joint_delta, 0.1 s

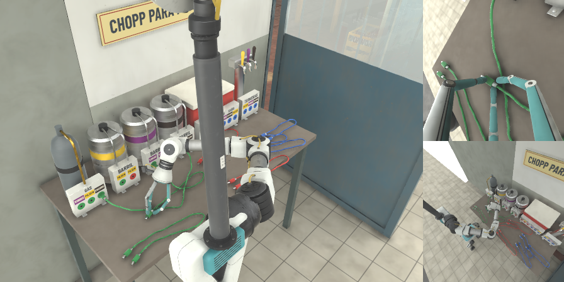R joints 73 56 -76 97 -76 72 -67, 513 -117 815, -8 51 -86, 16 -84 -51, 22, tips 0 -24 199, 16 5 198, -10 6 200. Torso joints 270. Base. Camera -385 424 1973, 56 -56 -61, -70 -71 1

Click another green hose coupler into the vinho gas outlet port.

R497496497496502502499499t500499500i496501501m499501500
